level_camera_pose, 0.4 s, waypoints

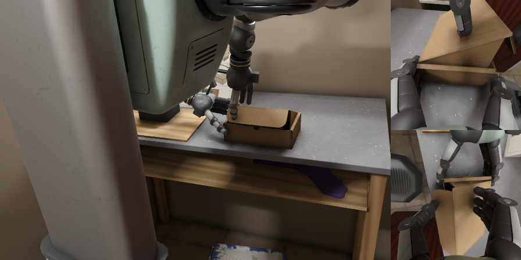R 91 475 1082, -5 97 22, 37 -19 91, 69, tips 0 -44 145, 23 42 146, 0 43 146, -23 43 147. L 71 552 1142, 80 48 -35, -41 1 -91, 126, tips 0 77 144, 23 -72 146, 0 -74 146, -23 -73 146. Base. Camera 594, -4 45 89, 100 9 0
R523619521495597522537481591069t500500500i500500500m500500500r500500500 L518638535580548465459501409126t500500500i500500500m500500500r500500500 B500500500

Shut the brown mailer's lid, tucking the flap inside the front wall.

R524619524496597525537478590070m500501500 L518638535580548464459500409118t500471508i500513504m500516505r500516504
